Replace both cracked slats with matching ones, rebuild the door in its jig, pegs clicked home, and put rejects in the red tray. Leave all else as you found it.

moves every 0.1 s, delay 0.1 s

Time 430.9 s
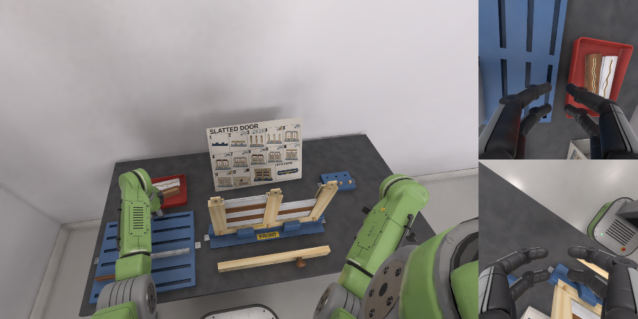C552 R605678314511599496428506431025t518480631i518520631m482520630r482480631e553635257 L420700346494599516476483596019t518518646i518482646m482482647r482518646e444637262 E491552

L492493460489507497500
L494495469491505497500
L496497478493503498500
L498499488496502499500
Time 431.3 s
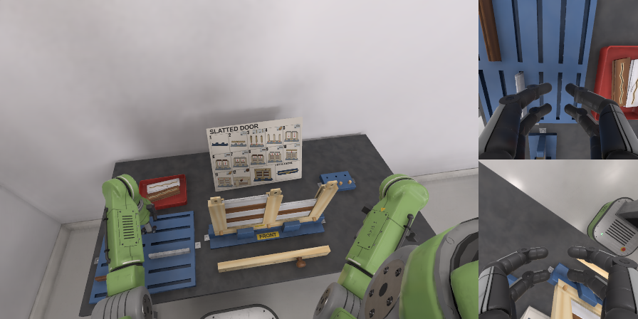C552 R605678314511599496428506431025t518480631i518520631m482520630r482480631e553635257 L418698331500600503484497599019t518518646i518482646m482482647r482518646e443637256 E491552

hold
hold
hold
B498497500
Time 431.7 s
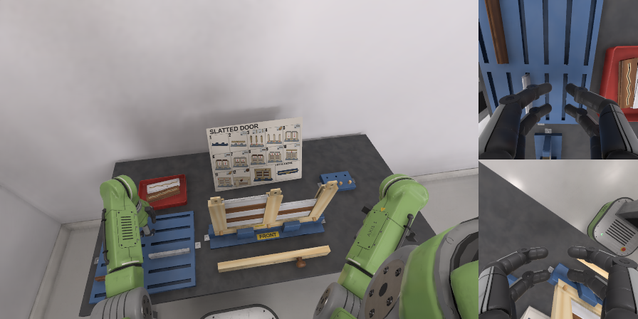C552 R605678314511599496428506431025t518480631i518520631m482520630r482480631e553635257 L418698328500600500485500599019t518518646i518482646m482482647r482518646e443637256 E491552

B490488500
B479476500
B470466500
B465460499
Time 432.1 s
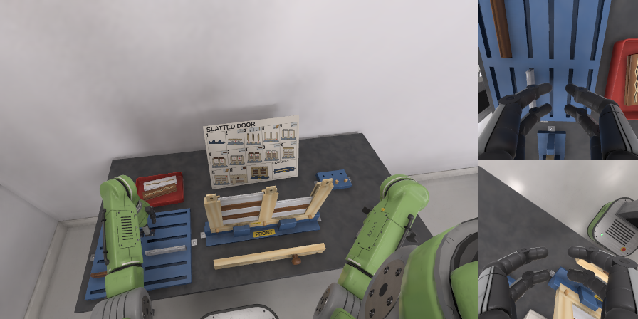C552 R607677313512599496428506431025t518480631i518520631m482520630r482480631e555634255 L420699327501600500485500599019t518518646i518482646m482482647r482518646e445637254 E491552

B465459499
B468463500
B477473500
B488485500
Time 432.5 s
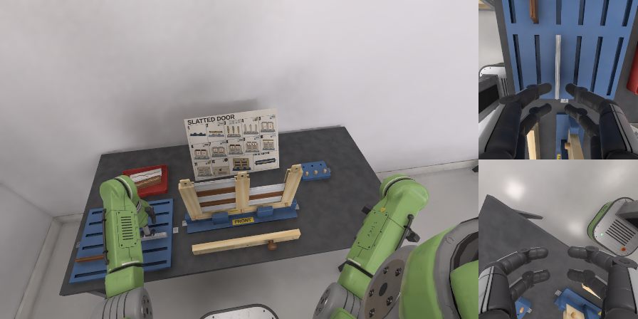C551 R604679315511599497428505431025t518480631i518520631m482520630r482480631e549635259 L416697329499600501485499599019t518518646i518482646m482482647r482518646e438637258 E491552

hold
hold
hold
hold
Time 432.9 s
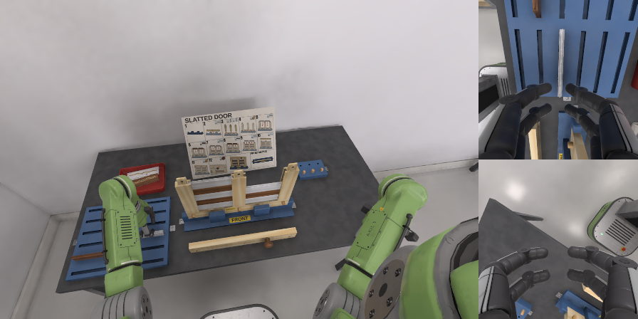C552 R605678314512599496428506431025t518480631i518520631m482520630r482480631e554635256 L417698328501600500485500599019t518518646i518482646m482482647r482518646e444637255 E491552

hold
hold
hold
hold
